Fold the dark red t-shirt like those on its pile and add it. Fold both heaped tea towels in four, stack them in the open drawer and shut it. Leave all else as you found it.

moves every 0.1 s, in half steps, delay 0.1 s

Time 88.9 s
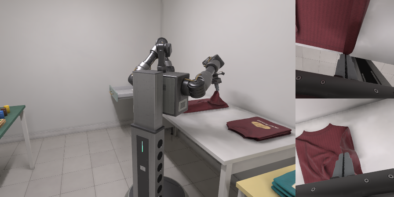C516 R661611695533594512534500406002e627540627 L542632653501600500534500406002e525506676

hold
hold
hold
hold
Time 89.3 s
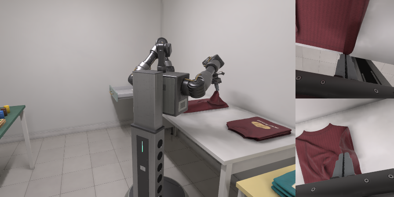C516 R661611695533594512534500406002e627540627 L542632652501600500534500406002e525506676

hold
hold
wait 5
R502500498 B500500501
R504500496 B500500503
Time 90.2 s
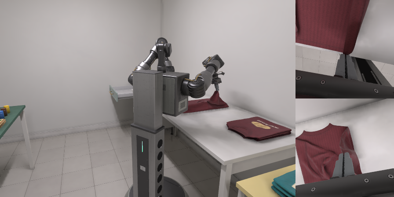C516 R661611695533594512534500406002e627540627 L541632652501600500534500406002e525506676

R506500494500502502500 L502500498 B500500507
R506498492 L504500498500502500500 B500500510
R507498488500502500500 L506500498 B500500513
R511500483500504498500 L508500498500504500500 B500500515
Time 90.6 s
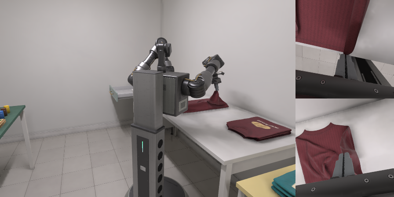C516 R660611697532594512535500406002e627540628 L541632653501600500535500406002e523507676

R517500477500506500500 L510500495500504500500 B500500517
R523500473500506500500 L512500493500506500500 B500500519
R528498466500506500500 L516498493500506500500 B500500521
R528498464500506500500 L518498493500506500500 B500500522
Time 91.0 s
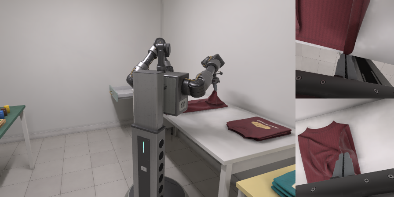C516 R657611700532594513536500407002e630539631 L539632653501600500536500407002e519507675

R530498460498508500500 L520500493500508500500 B500500523
R534500456498510500500 L520500491500508500500 B500500524
R538500456500510500500 L522500491500508500500 B500500525
R538500454500510500500 L524500493500508500500 B500500524
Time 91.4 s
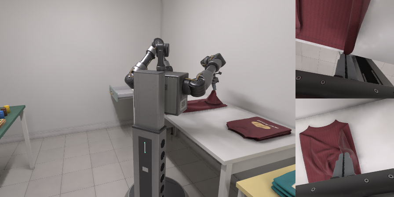C516 R656611701532594512537500407002e632538632 L538632653501600500537500407002e516507675

R540500452500508500500 L524500491500510500500 B500500524
R540500452500510500500 L524500491500510500500 B500500523
R538498454500510500500 L522500491500510500500 B500500522
R538498454500510500500 L522500493500508500500e513500485 B500500520
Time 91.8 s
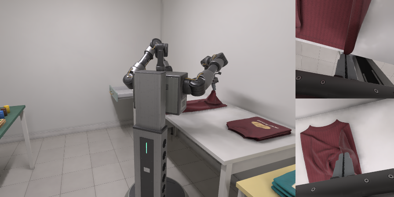C516 R655611702532594513538500407002e638536634 L538632654501600500538500407002e511509673

R536500456500508500500 L522498493500508498500 B500500518
R534500458500508500500e528492466 L522498493500508498500 B500500516
R530500462500508500500 L520500491500508500500 B500500514
R526498467498506500500 L516500493500506500500 B500500511
